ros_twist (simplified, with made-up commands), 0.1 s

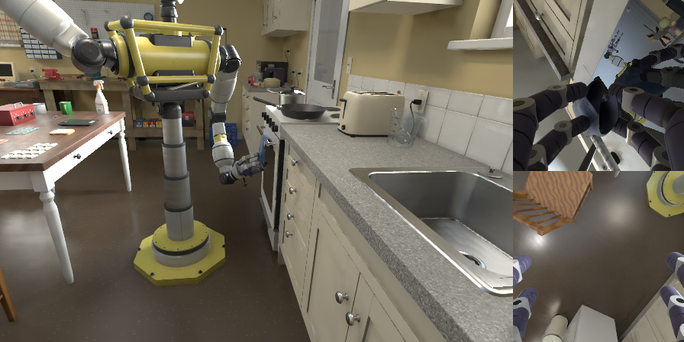R 385 -813 1337, 0 0 -100, 0 100 0, 202, tips 29 -117 235, 29 116 235, -29 116 235, -29 -116 235. L 193 483 634, 76 26 60, -8 95 -31, 30, tips 29 27 234, 29 -29 234, -29 -26 235, -29 29 234. Camera 1513 -587 1246, -73 57 -38, 61 79 3

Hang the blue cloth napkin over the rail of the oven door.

right_twist: {linear: {x: 0.000, y: 0.000, z: 0.000}, angular: {x: 0.00, y: 0.00, z: 0.00}}
right_gripper: {position: 0.202}
right_thumb: {thumb_x: 0.000, thumb_y: 0.000, thumb_z: 0.000}
right_index: {index_x: 0.000, index_y: 0.000, index_z: 0.000}
right_middle: {middle_x: 0.000, middle_y: 0.000, middle_z: 0.000}
right_ring: {ring_x: 0.000, ring_y: 0.000, ring_z: 0.000}
left_twist: {linear: {x: 0.000, y: 0.000, z: 0.000}, angular: {x: 0.00, y: 0.00, z: 0.00}}
left_gripper: {position: 0.023}
left_thumb: {thumb_x: 0.000, thumb_y: -0.013, thumb_z: 0.000}
left_index: {index_x: 0.000, index_y: 0.012, index_z: 0.000}
left_middle: {middle_x: 0.000, middle_y: 0.015, middle_z: 0.000}
left_ring: {ring_x: 0.000, ring_y: -0.012, ring_z: 0.000}
